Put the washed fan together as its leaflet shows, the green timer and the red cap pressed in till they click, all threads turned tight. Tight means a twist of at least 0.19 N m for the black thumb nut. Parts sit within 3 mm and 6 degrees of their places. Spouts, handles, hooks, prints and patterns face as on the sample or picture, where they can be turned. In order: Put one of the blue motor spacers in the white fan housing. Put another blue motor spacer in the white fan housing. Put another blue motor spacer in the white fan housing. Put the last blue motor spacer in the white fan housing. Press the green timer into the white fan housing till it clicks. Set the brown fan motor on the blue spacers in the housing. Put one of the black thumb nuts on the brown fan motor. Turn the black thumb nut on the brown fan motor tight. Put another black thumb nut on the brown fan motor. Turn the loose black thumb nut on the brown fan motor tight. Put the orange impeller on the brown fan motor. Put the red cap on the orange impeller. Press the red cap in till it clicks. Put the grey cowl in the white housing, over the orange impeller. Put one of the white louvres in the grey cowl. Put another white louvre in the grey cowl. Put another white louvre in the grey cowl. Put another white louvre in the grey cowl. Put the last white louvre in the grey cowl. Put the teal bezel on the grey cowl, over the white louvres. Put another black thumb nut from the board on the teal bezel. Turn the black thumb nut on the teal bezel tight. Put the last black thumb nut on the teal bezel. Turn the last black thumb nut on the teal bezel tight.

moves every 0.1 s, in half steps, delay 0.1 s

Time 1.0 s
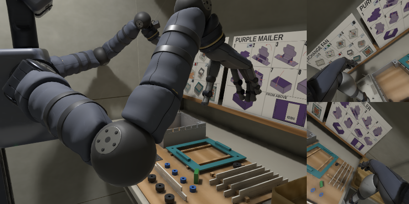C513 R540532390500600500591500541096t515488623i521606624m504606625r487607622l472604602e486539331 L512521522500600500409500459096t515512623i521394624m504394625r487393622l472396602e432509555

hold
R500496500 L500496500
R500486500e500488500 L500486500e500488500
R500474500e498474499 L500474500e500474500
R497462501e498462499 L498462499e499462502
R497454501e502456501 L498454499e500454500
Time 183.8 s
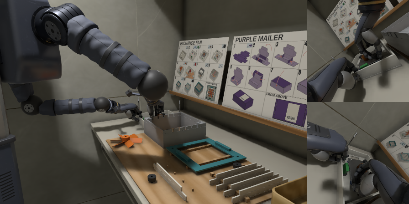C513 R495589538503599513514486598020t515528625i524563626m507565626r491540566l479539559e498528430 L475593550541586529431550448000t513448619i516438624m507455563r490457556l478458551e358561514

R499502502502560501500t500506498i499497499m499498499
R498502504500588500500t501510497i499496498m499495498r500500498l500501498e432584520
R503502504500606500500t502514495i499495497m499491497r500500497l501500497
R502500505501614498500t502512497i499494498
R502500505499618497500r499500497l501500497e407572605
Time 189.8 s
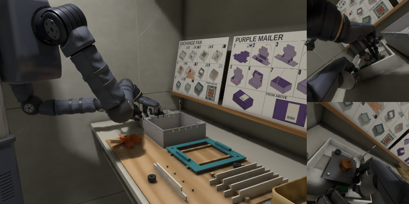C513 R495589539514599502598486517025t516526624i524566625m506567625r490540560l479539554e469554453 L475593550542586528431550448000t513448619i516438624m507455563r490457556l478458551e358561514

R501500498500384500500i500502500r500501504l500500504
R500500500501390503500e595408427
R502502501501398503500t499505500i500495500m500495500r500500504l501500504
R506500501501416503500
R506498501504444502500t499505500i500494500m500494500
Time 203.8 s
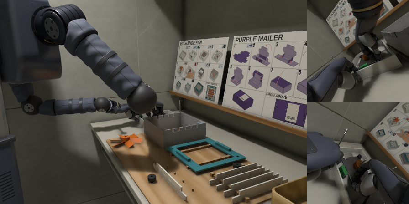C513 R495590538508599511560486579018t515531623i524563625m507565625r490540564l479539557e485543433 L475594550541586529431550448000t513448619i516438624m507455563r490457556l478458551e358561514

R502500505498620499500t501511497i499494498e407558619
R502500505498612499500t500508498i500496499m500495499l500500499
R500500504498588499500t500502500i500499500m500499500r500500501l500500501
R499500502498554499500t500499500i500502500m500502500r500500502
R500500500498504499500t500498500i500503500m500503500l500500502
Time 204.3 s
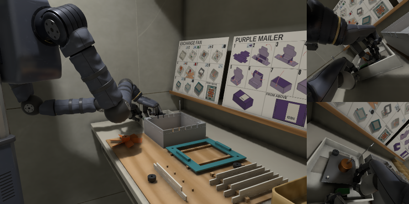C513 R495590539513599499599487489018t515530624i524563625m506565626r490540561l479539555e463556461 L475594550542586528431550448000t513448619i516438624m507455563r490457556l478458551e358561514

R501500498498458499500t500497500i500503500l500500501
R502500496500420500500e559490409
R504500497500394500500
R502502496500382500500
R501502498500382500500i500501500l500500501e598426395
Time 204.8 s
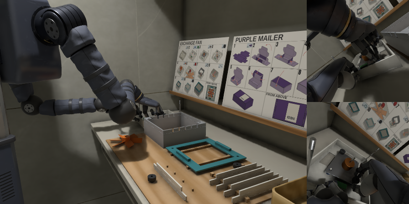C513 R496589538513599504593486533024t515527624i524566625m506567626r490540563l479539557e472553447 L475594550541586529431550448000t513448619i516438624m507455563r490457556l478458551e358561514

R500500500499388502500
R500500500501394503500t500503500i500497500m500497500r500500503l500500503
R502500501503412504500t500505500i500495500m500494500
R504498500503434504500i500495500
R504498500502462501500t500502500i500494500m500500499
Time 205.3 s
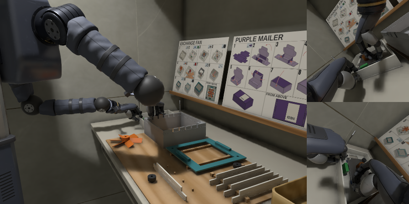C513 R495590538504599513523487596021t515529624i524564626m506566626r490540565l478539559e495531430 L475594550541586529431550448000t513448619i516438624m507455563r490457556l478458551e358561514

R504500502i499499500m500497499
Rt499506498i499497499m500495498r500501499l500500499
Rt499510497i499496498m500493498r500500497l501500497
hold
R501500503499518502500i499495498r500500497
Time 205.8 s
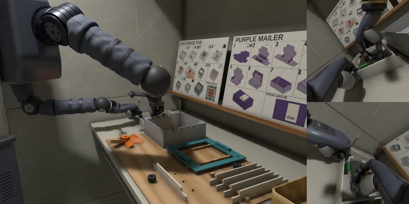C513 R495590538501599514507486599018t516530624i524562626m506564626r490540565l478539559e499526430 L475594550541586529431550448000t513448619i516438624m507455563r490457556l478458551e358561514

R499500502499542502500r500500497l501500497
R499500502500566500500
R499500502501588498500t501510498r500500497e429584520
R501500503501604498500t501511497i499495499m499493497r500500497l500500498
R500500504498612499500t501513497m499492497l500500498
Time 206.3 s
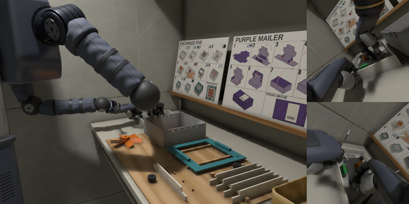C513 R495590538507599512551486585017t515531624i524562625m507564626r491540561l479539555e488539431 L475594550541586529431550448000t513448619i516438624m507455563r490457556l478458551e358561514

R500500504498616499500t501513496i499494498r499501498l500500498e404568606
R502500505498618499500t501512497r499501498l500501498
R500500504498604499500t500506498i500497499m500496499r500500499l500500499
R499500502498576499500t500501500i500501500m500501500r501499501l500500501
Rt500499500i500502500m500502500
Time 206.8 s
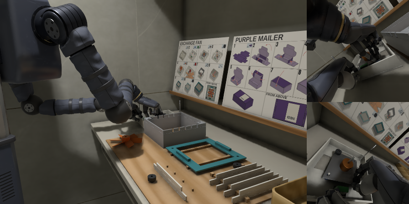C513 R495590539513599500599487497017t515530624i524561625m506564626r490540557l479540552e464556459 L475594550542586528431550448000t513448619i516438624m507455563r490457556l478458551e358561514

R500500500498486499500t500497500i500503500m500503499r500500501e516498486
R501500498498440499500t500496500i500504500m500503499
R504500497498406499500t500496500
R504500497500388500500e586464378
R502500496500382500500t500499500r500500502l500500502
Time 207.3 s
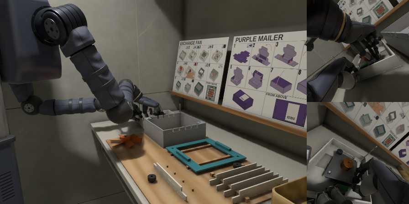C513 R495589538514599503597486521025t515526624i524567625m506568625r491540559l479539553e469554451 L475594550542586529431550448000t513448619i516438624m507455563r490457556l478458551e358561514

R501500498499384502500
R498502499501390503500m500499500r499501504e595406431
R502500501501400503500t500506500i499495500m500495500r499501506l500500505
R505500498501420503500
R506498501504452502500i500495500m500495500
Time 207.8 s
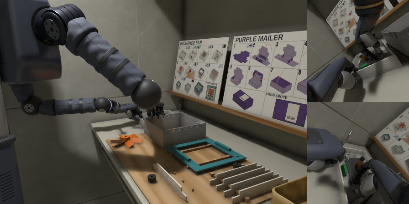C513 R495590538505599512531487594025t515526625i524567625m506567625r490540563l478539556e494534430 L475594550541586529431550448000t513448619i516438624m507455563r490457556l478458551e358561514

R502500501504500502500t500500499i500495500m500498500r500500501
R499500502502542501500t500504499i500498500
R498502504500574500500t500510498i499497499m500497499r500500498l501500498
R501502503500596500500t501514496i499496498m500494497r500500497e421590532
R501500503500608500500i499495498l501500497
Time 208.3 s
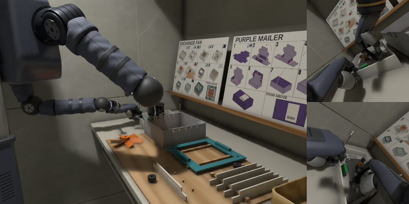C513 R495590538506599513541486590018t515530624i524562626m506565626r490540566l478539559e491537430 L475594550541586529431550448000t513448619i516438624m507455563r490457556l478458551e358561514

R502502505498616499500t501513496i499493498m500492497r500500497l501500497e404580593
R502500505498618499500r500500497
R502500505499614497500t501510497i499495498m500494498
R500500504498592499500t500504499i500499499m500498499r500500501l500500501
R498500504498564499500t501500500i500502500m500501500e464500576
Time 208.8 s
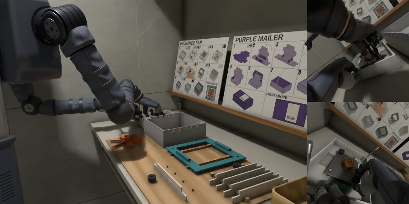C513 R495590539513599502599487507017t515530624i524561625m506564625r490540561l479539555e466555455 L475594550541586528431550448000t513448619i516438624m507455563r490457556l478458551e358561514

R499500502498516499500t500498500i500503500m500502500
R500498500498466499500t500497500i500503500m500503500r500500501
R502500496498424499500t500497500
R504500497500398500500i500502500e573476385
R502502496499386502500i500502500r500500501l500500501
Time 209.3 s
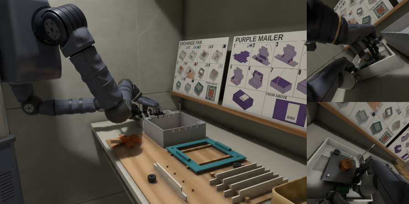C513 R495589539514599501599486509023t516528624i524565625m506568626r490540563l479539557e466555455 L475594550542586528431550448000t513448619i516438624m507455563r490457556l478458551e358561514

R501502498499382502500
R501502498502386501500m500499500r500500501l500500501e599414413
R502500501501392503500t499500500r500500502l500500502
R503500499501410503500t499504500i499496500m500494499
R506498501504432502500
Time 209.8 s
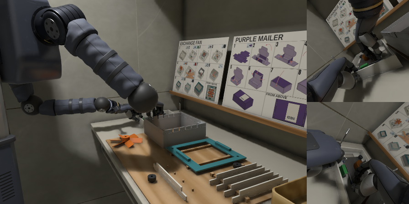C513 R495590538506599511540487591025t516527624i524567625m506568626r490540564l478539558e491536431 L475594550541586529431550448000t513448619i516438624m507455563r490457556l478458551e358561514

R504500502504470502500t500504500i500496500m500495500
R502500501501518503500t500499500i500496500m500501500
R496500503499558502500t500503500i500499500m500499500
R498502504500586500500t501507498i499498499m500496498r500500499l501500499
R501502503501602498500t501512496i499496498m499493497r500500497l501500497e416590543
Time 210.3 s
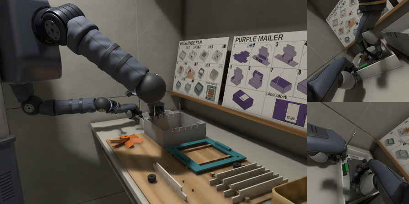C513 R495590538504599513532487594020t515529624i524563626m507566626r490540566l478539559e493534430 L475594550541586529431550448000t513448619i516438624m507455563r490457556l478458551e358561514

R502502505500612500500t501512496i499495498m499492497
R502500505498616499500i499494498r500500497
R502500505498618499500r500500497l501500498e408552621
R500500504499608497500t500507499i499497500m500496499r500500499l500500499
R500498504499582497500t500501500i500499500m501500500r500500501l500500501
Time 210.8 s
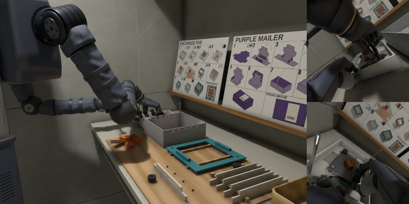C513 R495590539513599504597487520017t515531624i524562625m506564625r490540562l479539556e468555451 L475594550541586529431550448000t513448619i516438624m507455563r490457556l478458551e358561514

R499500502498546499500t500499500i500501500m500502500
R500500500497496501500t500498500i500503500m500503500l500500501
R501500498497450501500
R504500497500412500500e565488398
R504500497500390500500
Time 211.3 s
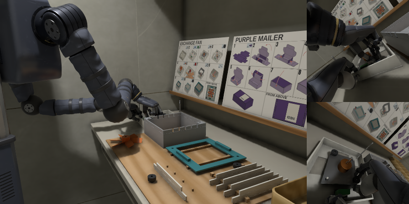C513 R495590539514599499599486498022t515529624i524565625m506567626r490540563l479539557e463556459 L475594550542586528431550448000t513448619i516438624m507455563r490457556l478458551e358561514

R502500496500382500500t500499500r500500501e596444380
R501500498502384501500
R501502498501390503500
R502502501501398503500t500504500i500496500m500495500r500500502l500500503
R504500500501418503500r500500502
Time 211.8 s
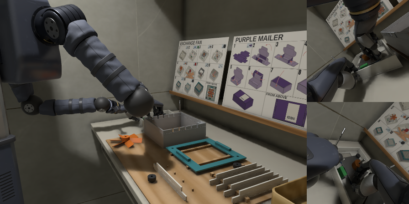C513 R495590538508599511551487585024t515527624i524566625m506567626r490540564l479539557e488540432 L475594550541586529431550448000t513448619i516438624m507455563r490457556l478458551e358561514

R504498500502444501500t500504500i500495500m500494500e552430499
R502500501502490501500t500501500i500499500m500499500
R499500502501534503500t500505498i499497499m500497498r500500499l501500499
R496502503501570503500t500511497i499495498m500496497r500500497l501500497
R500502504500592500500t502513497i499494498m500493497
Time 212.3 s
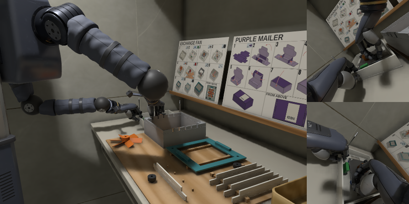C513 R495590538503599513524487596019t515529624i524564626m506564626r490540566l479539560e496531430 L475594550541586529431550448000t513448619i516438624m507455563r490457556l478458551e358561514

R500500504501606498500t502512497i499494498r500500497
R500500504501614498500r500500497l500500498e403584586
R502500505498618499500i499493498l500500498
R502500505498618499500t502510497i499494498
R500500504498600499500t500505499i499497499m500498499e431518615
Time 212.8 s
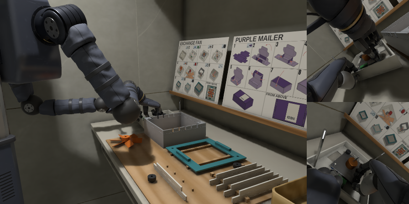C513 R495590538512599505593487533017t515530624i524563625m506563625r490540561l479539556e471553447 L475594550541586529431550448000t513448619i516438624m507455563r490457556l478458551e358561514

R500500504498572499500t499500500i500501500m500501500r500500501l500500501
R499498502498526499500t500498500i500502500m500502500
R500498500498476499500t500497500i500503500m500503500
R503500499500432500500i500503500m500503500r500500501 L496518503
R503500499500402500500t500498500m500502500e571482390
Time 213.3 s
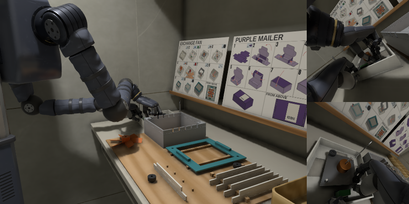C513 R495590538514599499599486490022t515528624i524565625m506566626r491540562l479539556e462556461 L475594550542586528431550448000t513448619i516438624m507455563r490457556l478458551e358561514

R502500496500388500500r500500501l500500501
R502502496500382500500t500499500r500500502l500500502e597436387
R501502498502386501500
R500502500501392503500i499500500
R502500501501406503500t500505500i499495500m500494500r499501502l500500502
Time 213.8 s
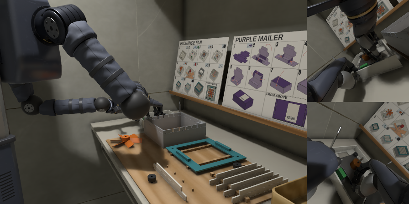C513 R495590538509599510560486578026t515526624i524568625m506568626r491540564l478539558e485543433 L475594550541586529431550448000t513448619i516438624m507455563r490457556l478458551e358561514

R506498501501426503500
R506498501502450501500i500495500m500494500
R505500503502478501500t500501500i500499500m500498499r500500501
Rt500505499i500497499m500497498r501500500l501500499
Rt500509497i499495498m500496497r500500497l501500497
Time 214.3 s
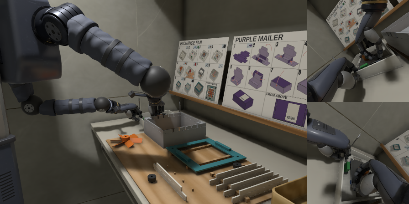C513 R496590538502599514507486599019t515529625i524564626m506563626r490540566l478539560e499526430 L475594550541586529431550448000t513448619i516438624m507455563r490457556l478458551e358561514

hold
R499500502500510500500t500509497i499494498m500495498r500500497
R497500501500530500500t500509498r500500497l501500498
R496500503500556500500l501501498e459554497
R498500504500582500500t502510498m500493498r500500497l501500498
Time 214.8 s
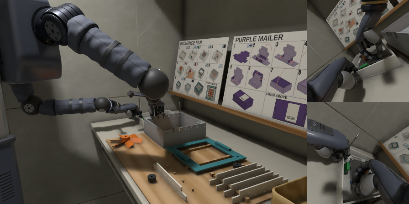C513 R495590538503599513517486598018t514530624i524563625m506563625r490540562l479540557e496530430 L475594550541586529431550448000t513448619i516438624m507455563r490457556l478458551e358561514

R498500504500598500500t503512497i499494499r500500497l500500498
R498500504500610500500t504513497i499493499l500500498
R500500504501616498500r500501497l500500498e402578596
R500500504499618497500m500493497l500501498
R499500506498612499500t501509497i499495498m500495498
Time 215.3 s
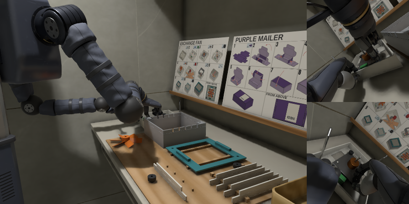C513 R495590538512599507588486545017t515531624i524563626m506563626r490540558l479540553e474552443 L475594550541586529431550448000t513448619i516438624m507455563r490457556l478458551e358561514

R499502506498590499500t500503499i500499499m500499499r500500501l500500501e438510605
R498500504498556499500t499500500i500501500m500502500
R499500502498506499500t500498500i500503500m500502500
R500500500498460499500t501497500i499504500m500503500r500499501
R504500497500420500500t501496500m500503500e556492410
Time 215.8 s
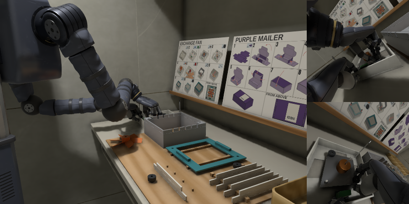C513 R495590539514599498598486485020t514530624i525565626m506565626r490541558l478540553e461556463 L475594550542586528431550448000t513448619i516438624m507455563r490457556l478458551e358561514

R504500497500394500500i500503500m500503500
R502500496500384500500i500502500r500500501l500500501e593450381
R501502498499384502500i500501500r500500503l501499502
R503502499499390502500l501498503
R502500501501396503500t500503500i499496500m500496499r499500506l500499505e591400452
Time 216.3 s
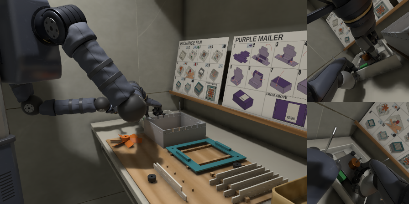C513 R495590538510599509569486571028t515526624i524569626m506569626r491540560l479540554e482546436 L475594550541586529431550448000t513448619i516438624m507455563r490457556l478458551e358561514

R504500500501414503500t500505500i500494500m500494499
R509500500504438502500i500494500
R504500502504480502500t500504500i500494500m499500500r500501501
R501500503501526503500t500501499i499498499m500499499
R498502504499564502500t501506498i499496499m500497499r500501499l501500499
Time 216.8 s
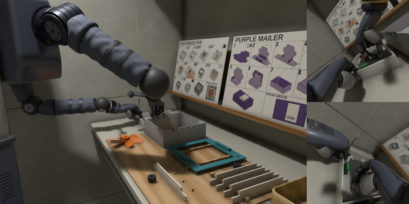C513 R495590538502599514513486598020t515529625i524564626m506565625r490540566l478539559e498528430 L475594550541586529431550448000t513448619i516438624m507455563r490457556l478458551e358561514

R498502504500590500500t502511497i499495498m500494498r500500497l501500497e426588523
R501500503500606500500t502513497i499494498m500494498
R504500504498614499500m500492497r500500497
R504500504499618497500i499494498r500500497l501501497e401570607
R503500504499618497500t501506498i499497499m499494498
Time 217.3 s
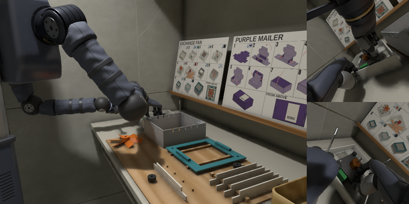C513 R495590538510599508581487557016t515532624i524562625m507565625r490540563l479539557e477550439 L475594550541586529431550448000t513448619i516438624m507455563r490457556l478458551e358561514

R501500503498604499500t501503499i500499500m499497499r500500499l500500499
R499500502498578499500t501501500i500501500m500501500r500500502l500499502
Rt501499500i500502500m500502500r500500502
R501500498498486499500t501498500i500503500m500502500e516498486
R502500496498440499500t501497500m500502500
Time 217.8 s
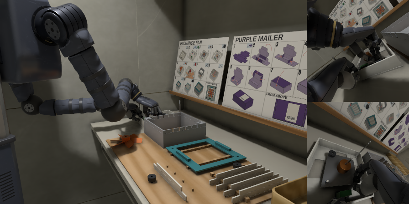C513 R495590539514599498597486482020t514531624i524563625m507568626r490540562l479539556e460556464 L475594550542586528431550448000t513448619i516438624m507455563r490457556l478458551e358561514

R504502496497406501500
R502502496499386502500t500499500i500501500m500500499e588464378
R501500498500380500500i500502500r500500501
R499502497500384500500m500499500
R498502499501388503500e598404430
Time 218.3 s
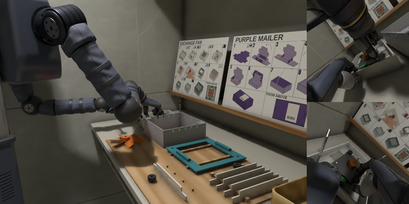C513 R496590538512599508579486560025t515527624i524566625m506568625r490540563l479539557e478549439 L475594550541586529431550448000t513448619i516438624m507455563r490457556l478458551e358561514

R500500500501398503500t500504500i499495500m500496500r500500503l500500503
R504498497502420501500m500495500
R505498498504452502500t500499500m500495500
R502500501501498503500t499500500i500499500m500499500
R497502501499540502500t500505499i500497499m500499499r500500499l500500499
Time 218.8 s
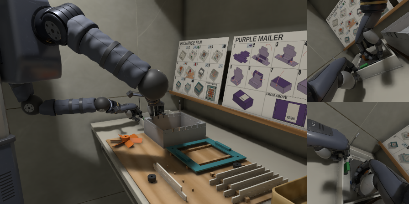C513 R495590538502599513513486598020t515528624i524564626m507565626r490540566l479539559e498528430 L475594550541586529431550448000t513448619i516438624m507455563r490457556l478458551e358561514

R496502503500574500500t501511497i499495498m500497498r500500497l501500497
R498500504501596498500t502513497i499494498m499494498e419590528
R498500504501608498500r500500497l501501497
R502500505501614498500i499494498m499493497r500500497l501501497
R503500504498616499500i499495499m500492497r500500497e406560612
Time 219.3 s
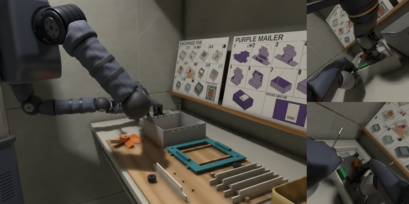C513 R495590538510599509573486567017t513531624i524561625m506565625r490540563l479539557e480547436 L475594550541586529431550448000t513448619i516438624m507455563r490457556l478458551e358561514

R501500503498614499500t505511497m500493497r500500497l500500498
R501500503498594499500t506511497r500500497l500500498
R499500502498568499500t508511497l500500498
R500500500498538499500
Rm500492497r500501498l500501499
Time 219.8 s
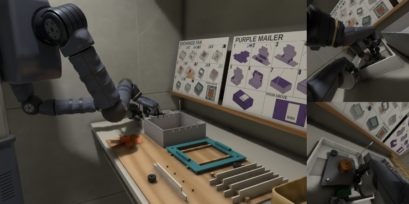C513 R495590539513599498597487482016t511531623i524561625m506565625r491540559l479540553e460556464 L475594550542586528431550448000t513448619i516438624m507455563r490457556l478458551e358561514

hold
hold
R502500496498492499500t505505499i499498499m500495498
R502500496498482499500t500501500i500499500m500499500r500499501l500499500e518500478
R502500496500474500500t500499500i500501500m500501500
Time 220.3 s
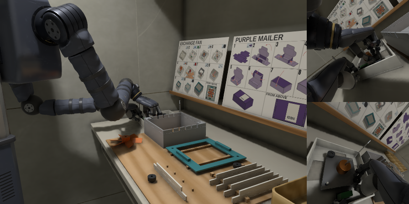C513 R495590539514599497597486478016t511531623i524561625m506566626r491541557l479541552e459556465 L475594550542586528431550448000t513448619i516438624m507455563r490457556l478458551e358561514

R502500496499462502500t500498500i500503500m500503500
R503500495499430502500t500497500i500504500m500504500
R503500495500396500500m500503500e579476383
R502500496500382500500m499500500
R502502496500384500500t503500500i499496500m500494499r499501508l501499508
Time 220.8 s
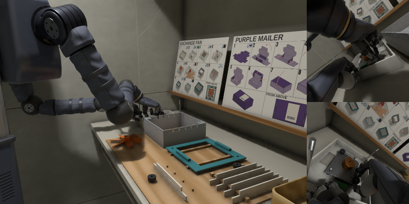C513 R495590538513599504594486531025t512527624i525565625m507569626r491540558l478540552e470554448 L475594550542586528431550448000t513448619i516438624m507455563r490457556l478458551e358561514

R499502497502406501500i499495500e583428423
R498500499502436501500i499495500m500494500l500500506
R497500501501486503500t501499500i499500499m500495500
R496502500499534502500m500496500
R495502502500574500500i500498500m500499500
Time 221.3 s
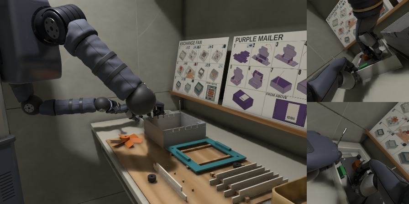C513 R496590538508599512556486582021t514526624i524563626m506563625r490541566l479539559e486542432 L475594550541586529431550448000t513448619i516438624m507455563r490457556l478458551e358561514

R497502505500602500500t501512497i499491498m500494497r500500499l501500499
R497502505500614500500t503524493i498485496m499489495r500500497l501500497e407556614
R497502505498612499500t504533487i497483493m499484492
R498500504498592499500t507531488r500500497
R497500501498564499500t509530488i497485494m499481491r500500497l501500498
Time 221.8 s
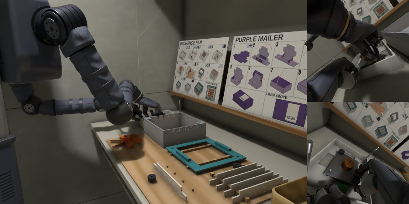C513 R495590539513599502599486506015t511530623i524559625m506563626r490540564l479539557e464556456 L475594550542586528431550448000t513448619i516438624m507455563r490457556l478458551e358561514

R498500499498534499500t512528489l501501498
Rt514528489m499479490r500500497l500501498
Rt515528489r500501497l500500498
hold
Rt512522492i496489496m497483492l500500499
